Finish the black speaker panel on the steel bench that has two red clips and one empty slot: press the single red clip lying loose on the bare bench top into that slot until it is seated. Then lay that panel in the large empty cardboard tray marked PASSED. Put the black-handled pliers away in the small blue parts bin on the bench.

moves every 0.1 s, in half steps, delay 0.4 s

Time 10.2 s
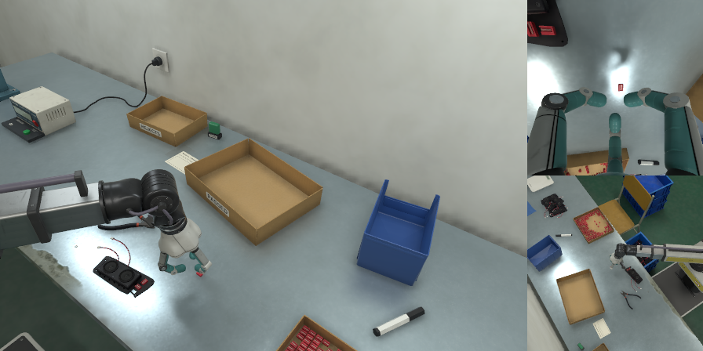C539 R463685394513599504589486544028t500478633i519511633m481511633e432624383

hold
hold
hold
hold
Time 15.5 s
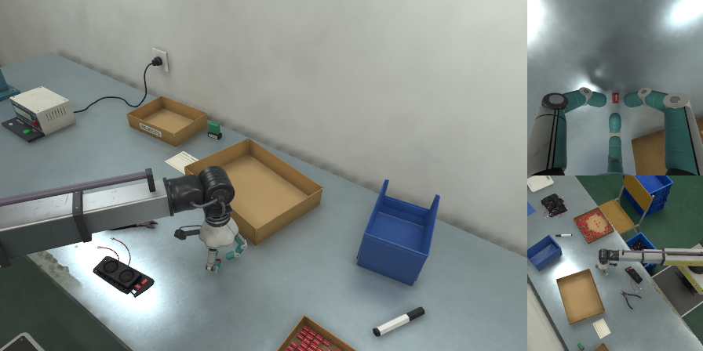C539 R478695407500600500528500596028t500478633i519511633m481511633e455634398

R500516500e500516500
R500522500e500522500
R500516500e500516500
hold
Rt500499501
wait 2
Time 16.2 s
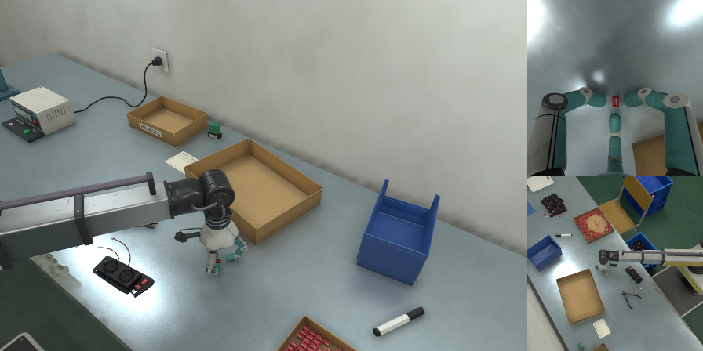C539 R478698407500600500528500596028t500478633i519511633m481511633e455636398

Rt500498502i501501502m499501502
R500496500e500494500
R500488500i502501502e500488500
R500488500t500498502i502501502e500486500
Rt500500501i501500500
Rt500501499i499500499m500500499
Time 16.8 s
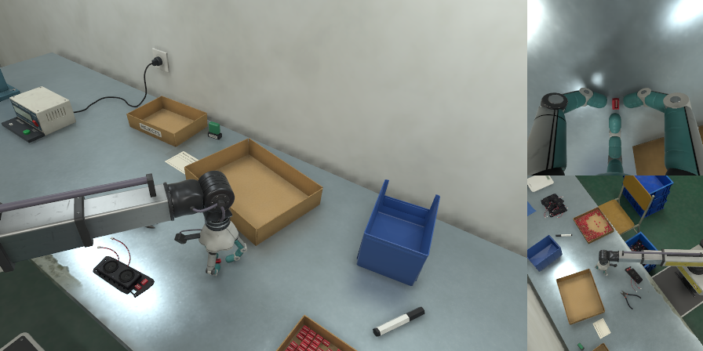C539 R478698407500600500528500596026t500479631i518511632m482511632e455637398

Rt500501499
hold
hold
Rt500503500i497498500m503498500
Rt500505500i496497500m504498500
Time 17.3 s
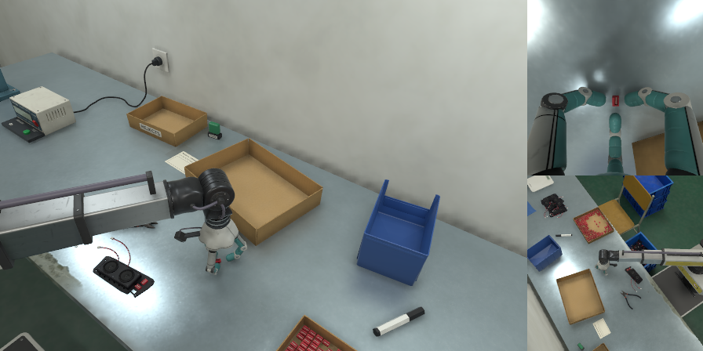C539 R478697407500600500528500596028t500478633i519512633m481511632e455635398

Ri496497500m504498500
Rt500504500i496497500m504497500
Rt500504500i496497500m504497500
Rt500504500i496498500m504497500
Rt500504500i495498500m504498500
Rt500504500i495498500m504498500
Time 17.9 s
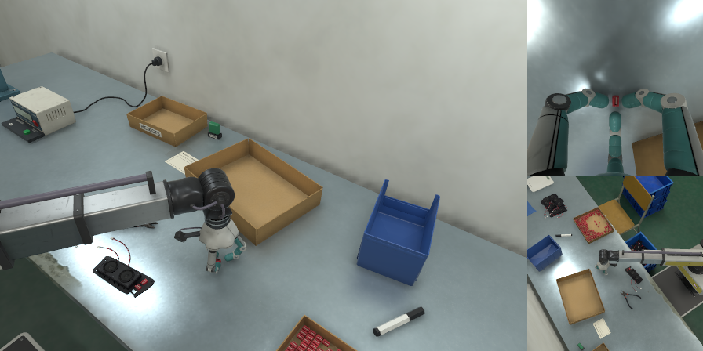C539 R478697407500600500528500596020t500482633i516509633m484509632e455635398

Rt500500499i500499500m504498500
Rm504498500
Rt500499499i501499499m504498500
Rm504497500
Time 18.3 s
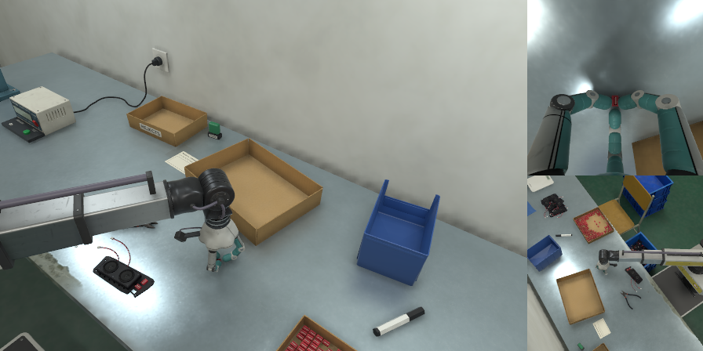C539 R478697407500600500528500596010t500487633i511507633m489506633e455635398

Rt500502499i496498498m502499498
Rt500504498i495497497m502499497
Rt500503499m501500498
hold
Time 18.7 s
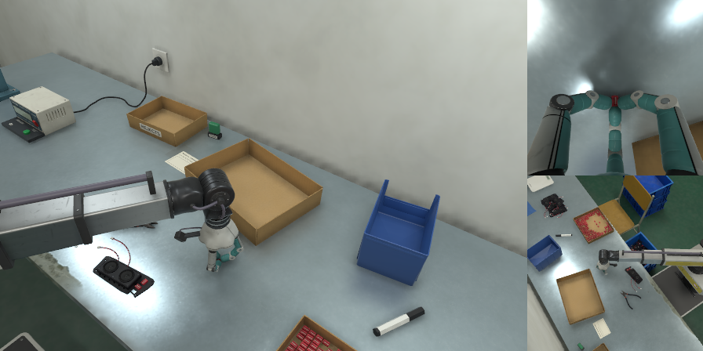C539 R478697407500600500528500596007t500486633i511506633m493504633e455635398

hold
Rt500503498
hold
Ri496496497
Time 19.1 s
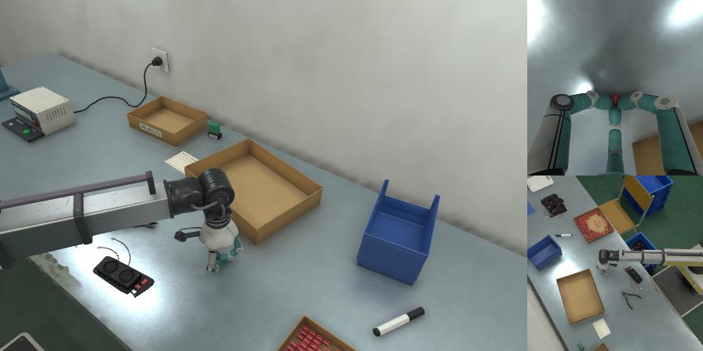C539 R478697407500600500528500596005t500487633i510507633m495503631e455635398

hold
R500496500t500504498i496495497
R500484500e500484500
R500470500e500470500
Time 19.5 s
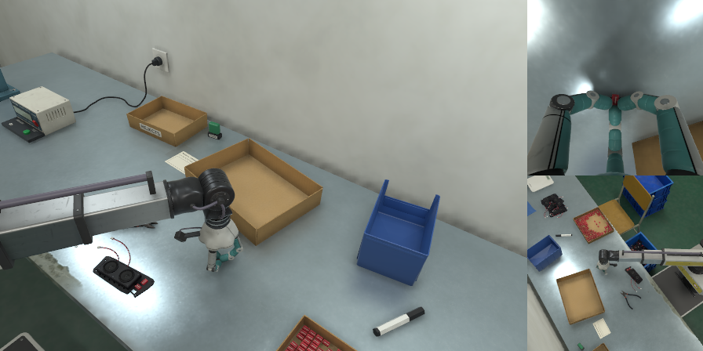C539 R478697407500600500528500596005t500487633i510507633m495503631e455635398

R500462500i496495496e500464500
R500468500t500504497e500470500
hold
Ri496494496m501499500
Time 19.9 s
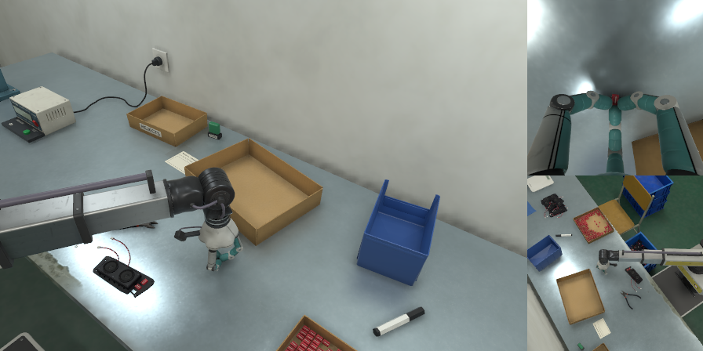C539 R478696407500600500528500596005t500487633i510507633m495503631e455634398

hold
hold
hold
R478500491503510499500
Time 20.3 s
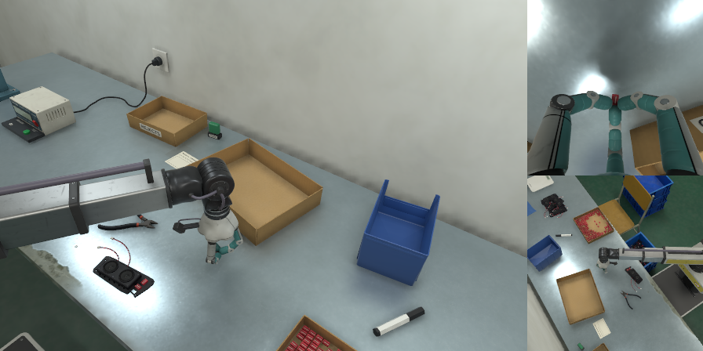C539 R478689407500600500528500596005t500487633i510507633m495503631e455628398

R455500478505520498500
R433498469505526498500
R426498465507530499500
R422498463508534497500
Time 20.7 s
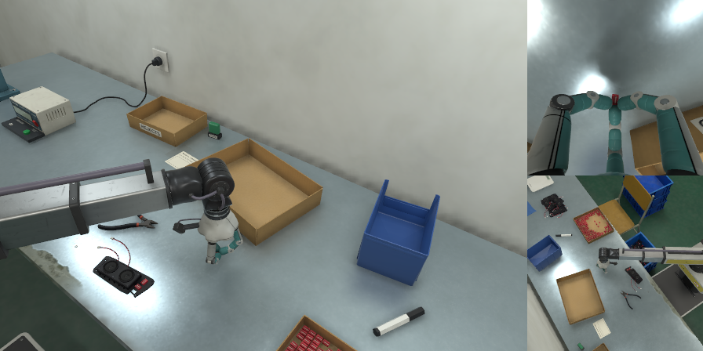C539 R478690407500600500528500596005t500487633i510507633m495503632e455628398

R423498462508534497500
R421500461507534499500
R421500461507534499500
R424498460507536499500
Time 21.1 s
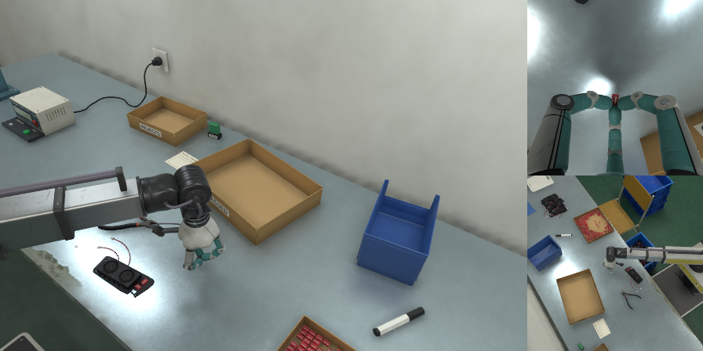C539 R465690401501600504544496589005t500487633i510507633m495503632e441628390

R425498458507534499500
R432498462507532499500
R439498466507528499500
R453498473505522498500
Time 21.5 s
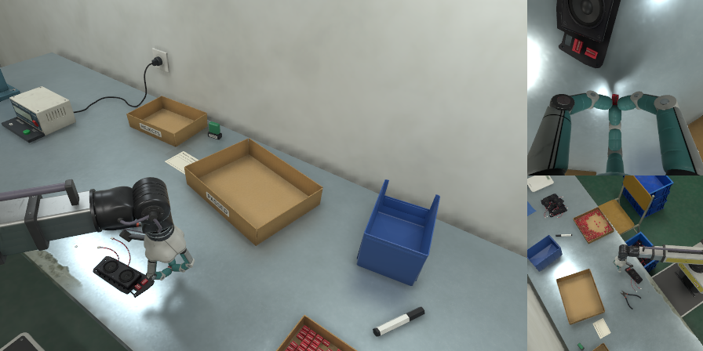C539 R448689393505599509566490575005t500487633i510507633m495503632e422628380

R467498481503516499500
R483500489
R495500497500502500500
hold
